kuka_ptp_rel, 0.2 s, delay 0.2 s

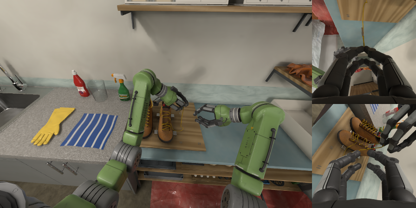R joints 25 -20 86 61 106 -133 8, 534 -181 277, 45 68 -58, 50 34 79, 14, tips 19 -15 147, 18 15 147, -18 15 147, -18 -15 147. L joints -16 28 35 80 92 -135 -83, 576 -102 315, 21 -73 -65, 98 16 14, 0, tips 19 5 147, 18 -6 148, -18 -5 149, -18 6 149. Torso joints 668. Base. Camera 116 13 723, 74 4 -67, 6 -100 1

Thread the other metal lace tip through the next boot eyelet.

R: PTP_REL {A1 -0.65, A2 -1.19, A3 1.25, A4 -1.00, A5 -1.79, A6 1.88, A7 6.36}
R: GRIP(14.7)
